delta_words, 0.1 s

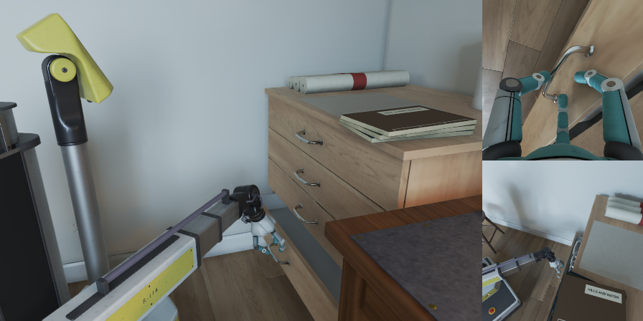R 103 763 1126, 40 91 11, 88 -41 24, 44, tips 0 -30 147, 25 15 146, -25 15 146. Camera 1100, -1 35 94, 100 2 0

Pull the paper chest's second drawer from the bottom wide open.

R down 27 tipaway 0 open 1t500500500i500500500m500500500
